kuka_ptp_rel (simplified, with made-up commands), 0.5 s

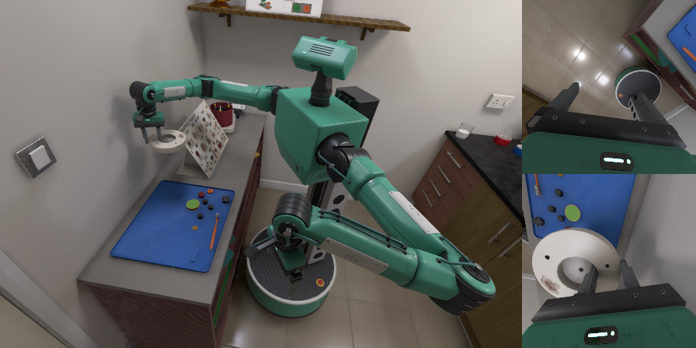R joints 88 43 -75 88 -93 103 140, 656 -277 310, 2 -1 -100, 99 -12 2, 42. L joints 8 87 8 127 98 -105 38, 391 448 312, 0 0 -100, 0 -100 0, 110. Torso joints 658. Base. Camera 598 732 900, -32 -71 -63, -93 36 7

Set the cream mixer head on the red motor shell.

R: PTP_REL {A1 1.13, A2 17.38, A3 2.81, A4 12.30, A5 4.44, A6 3.54, A7 -17.38}
R: GRIP(32.2)
L: PTP_REL {A1 -0.24, A2 -0.39, A3 0.17, A4 0.01, A5 -0.34, A6 -0.19, A7 -0.03}
SET_torso({t1 1.5})
